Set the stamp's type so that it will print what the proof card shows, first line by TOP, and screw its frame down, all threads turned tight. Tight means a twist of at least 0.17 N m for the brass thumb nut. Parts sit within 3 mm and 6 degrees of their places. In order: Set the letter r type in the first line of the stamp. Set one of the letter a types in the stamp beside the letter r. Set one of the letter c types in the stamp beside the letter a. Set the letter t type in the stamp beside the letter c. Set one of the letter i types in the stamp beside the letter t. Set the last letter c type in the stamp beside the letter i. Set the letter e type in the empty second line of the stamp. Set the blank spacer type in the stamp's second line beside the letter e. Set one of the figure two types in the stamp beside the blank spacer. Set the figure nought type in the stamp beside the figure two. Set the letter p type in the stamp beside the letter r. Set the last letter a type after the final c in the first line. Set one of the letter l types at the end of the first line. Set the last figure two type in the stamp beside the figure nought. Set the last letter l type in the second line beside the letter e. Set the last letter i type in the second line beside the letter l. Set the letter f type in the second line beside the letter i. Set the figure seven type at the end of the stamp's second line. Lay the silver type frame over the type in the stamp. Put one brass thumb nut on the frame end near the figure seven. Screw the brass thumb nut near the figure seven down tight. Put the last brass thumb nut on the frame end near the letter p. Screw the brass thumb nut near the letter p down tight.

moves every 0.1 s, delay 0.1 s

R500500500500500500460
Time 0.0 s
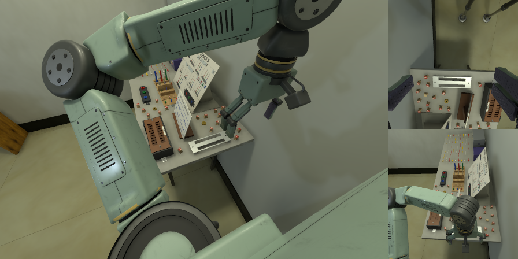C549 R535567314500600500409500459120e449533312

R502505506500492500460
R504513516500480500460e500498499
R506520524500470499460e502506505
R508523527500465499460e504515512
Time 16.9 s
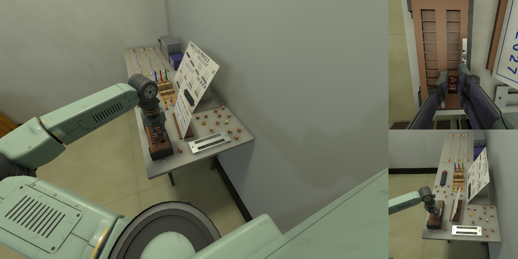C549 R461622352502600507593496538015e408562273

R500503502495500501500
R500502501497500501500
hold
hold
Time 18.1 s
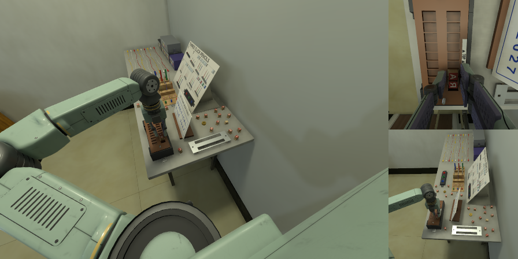C549 R461618353500600502592499538024e410560277

R529483488500490500500
R543496481500485500500
R553505476500482500500
R555509476501481500500
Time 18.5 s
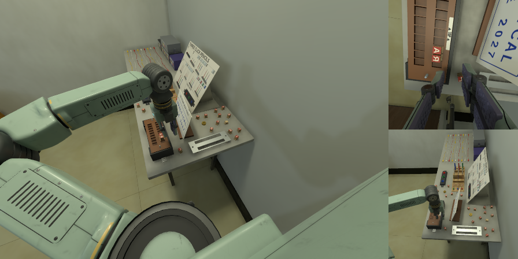C549 R476613346500600502585499553030e412553279

R557509478501480499500e517488526
R557509483501479499500e521492534
R558509491500478499500e525506545
R559510501500477498500e533508550
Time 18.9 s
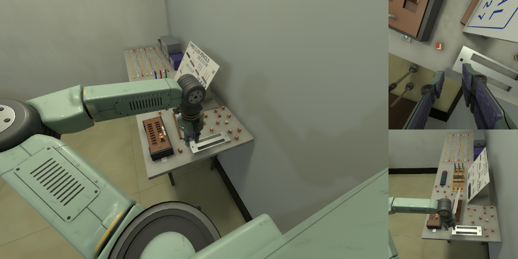C549 R500617338499600504565498576030e420548291

R559511511501476498500e541501549
R557510518501476499500e547496545
R556509524501477499500e550498542
R552509530502478499500e549501536
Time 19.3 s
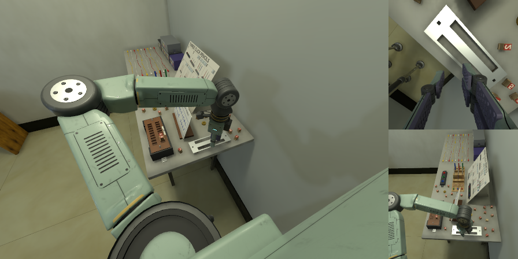C549 R524622343499600504536497593030e437549312

R550509535502478498500
R548510538502478498500
R545509539502479499500
R543508541502480499500
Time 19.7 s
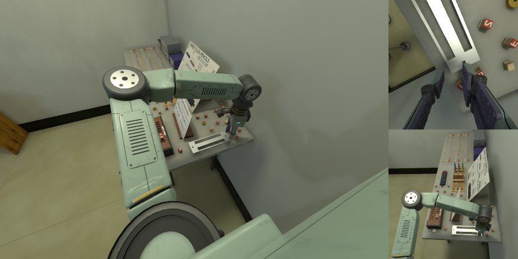C549 R548626359498600505501495600030e465551329

R535507536502484498500e543498511
R525506527502488498500e537482502
R515502518502492499500e526478497
R505499509e511487497
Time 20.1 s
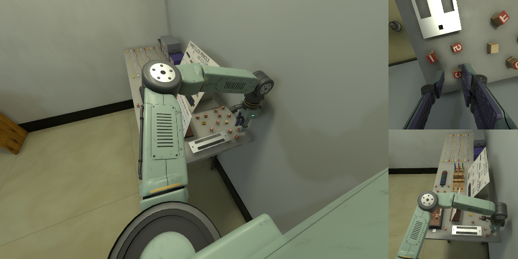C549 R560629370498600506483494598030e478549331

hold
hold
hold
hold
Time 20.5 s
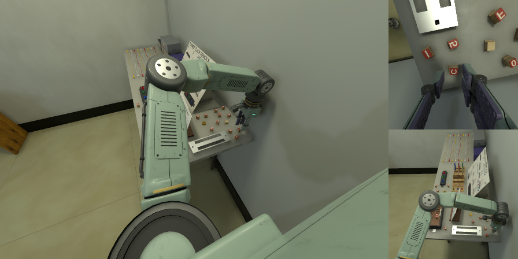C549 R560628372498600507481493598030e481546331

R499507501
R499514501e503499500
R499517501e505499500
R499514501500499499500e504499500
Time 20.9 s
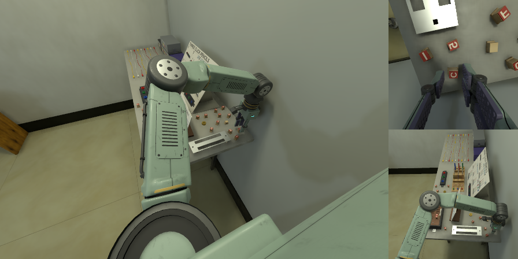C549 R560632372498600507481493598030e482546331

R499509501e502501501
hold
hold
R500500500500500500470
hold
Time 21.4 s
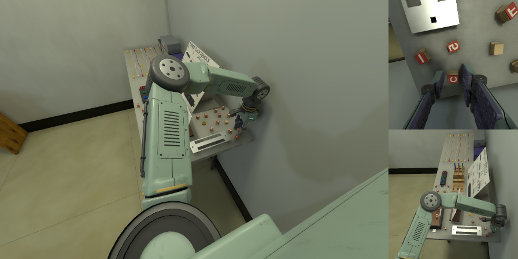C549 R560635372499600507480493598030e483546331

hold
hold
hold
hold
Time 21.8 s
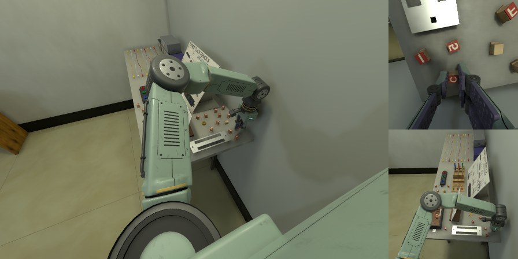C549 R560635372499600507480493598016e483546331

hold
hold
hold
hold
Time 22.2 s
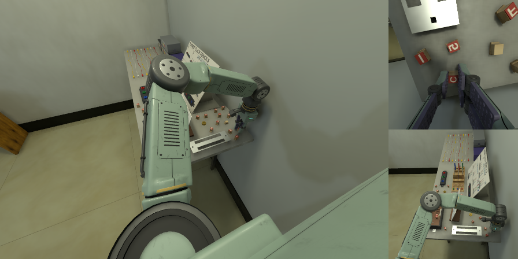C549 R560635372499600507480493598015e483546331

R500489499
R500477498
R496469494500502500500e491487493
R488470488499505501500e478495494
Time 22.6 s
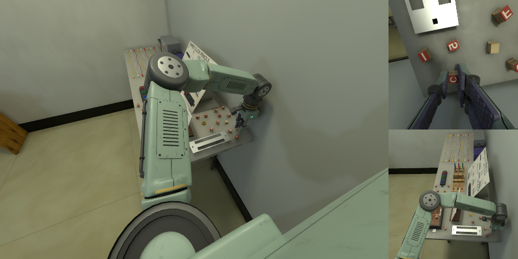C549 R560631372499600507480493598015e482544330

R473478476499512501500e459506494
R460486463499518501500e443514491
R453491456499521501500e440510484
R451492455498521502500e443504477
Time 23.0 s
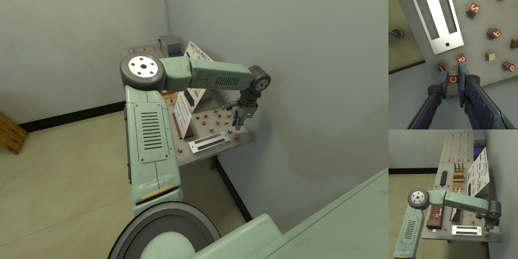C549 R550621362500600507496493600015e466544327

R449493458498522502500e444513475
R448494462498523502500e444516471
R444493470498523502500e446512464
R440492477498524502500
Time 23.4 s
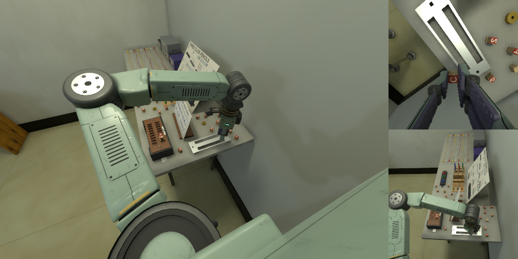C549 R528617345500600507528494596015e442549315

R438492489498525501500
R436493499499525501500
R437493510499524501500
R438493519499523502500e475509463
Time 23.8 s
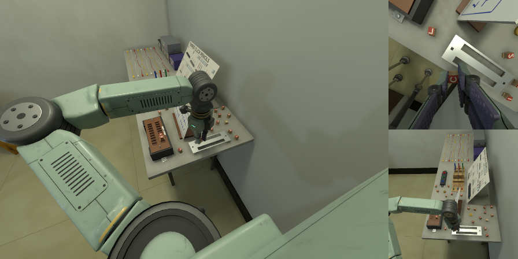C549 R502614339501600505560495580015e421554296

R441493525499522502500e484505472
R441494528499521502500e488509480
R443496528500520501500e490513485
R447500526500519501500e492511488
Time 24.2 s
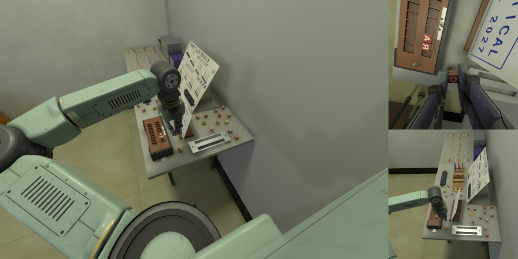C549 R477611349501600503582497557015e412558283

R463509518500513501500
R480516511500508501500
R491513505
hold
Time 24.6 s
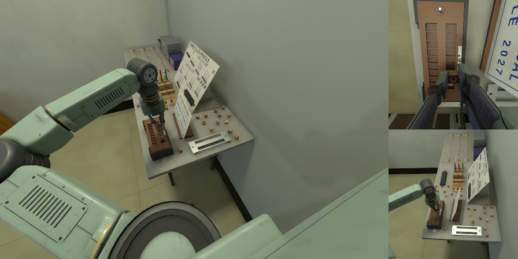C549 R460614357501600503592498538015e410563280

R500500500
hold
R500501500
R500506500502500500500
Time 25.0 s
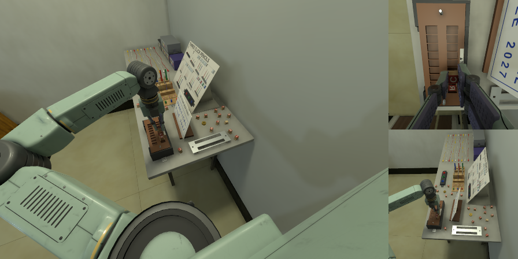C549 R460615357501600503593498538015e410563280

R501512499504500499500
R501514498
R500512499
R500508499
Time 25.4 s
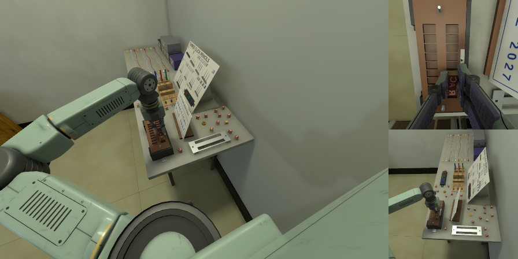C549 R460619356502600507593496538015e409566278

R499505499
hold
R498502498
R498502497500500501500
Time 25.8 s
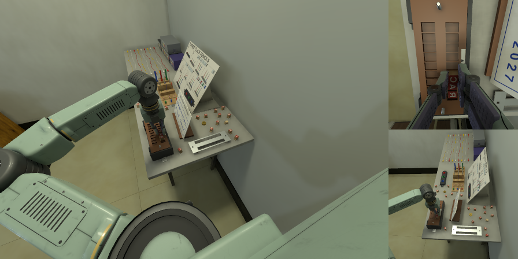C549 R460621356502600507593496538015e408567277

R500501497
R500502499498500501500
R500503500496500501500
R500503501495500501500
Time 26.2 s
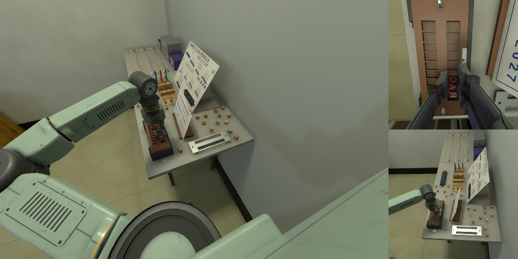C549 R460622356501600506593497538015e408567277

R500503502495500501500
hold
hold
hold
